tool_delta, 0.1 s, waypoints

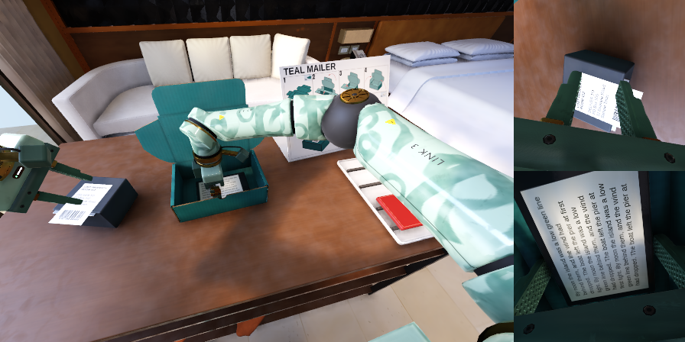R -118 438 349, -1 100 0, 28 0 -96, 110. L -358 294 236, 11 90 41, -13 42 -90, 38. Base. Head -16 46. Camera 453, 0 72 70, 100 0 0

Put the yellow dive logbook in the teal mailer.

R501500488 L500500499 B500500500
